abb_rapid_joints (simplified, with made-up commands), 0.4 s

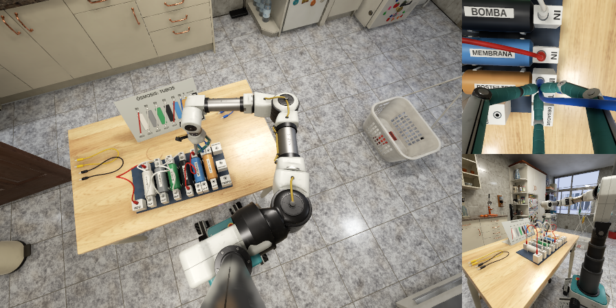R joints 80 36 -89 98 -100 85 -80, 489 -74 118, 0 0 -100, 79 -61 0, 5, tips 0 -9 200, 8 4 200, -8 4 200. Torso joints 382. Base. Camera 47 -31 1121, 32 -16 -93, -44 -90 0
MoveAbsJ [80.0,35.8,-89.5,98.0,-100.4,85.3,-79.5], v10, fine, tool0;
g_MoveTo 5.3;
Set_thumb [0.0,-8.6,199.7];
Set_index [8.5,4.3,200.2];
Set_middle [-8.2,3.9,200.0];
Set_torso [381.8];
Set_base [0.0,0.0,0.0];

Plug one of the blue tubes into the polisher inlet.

MoveAbsJ [79.6,35.8,-89.6,98.0,-100.9,84.8,-79.5], v10, fine, tool0;
g_MoveTo 0.0;
Set_thumb [0.0,-0.5,199.9];
Set_index [0.3,0.8,199.9];
Set_middle [0.2,0.3,199.8];
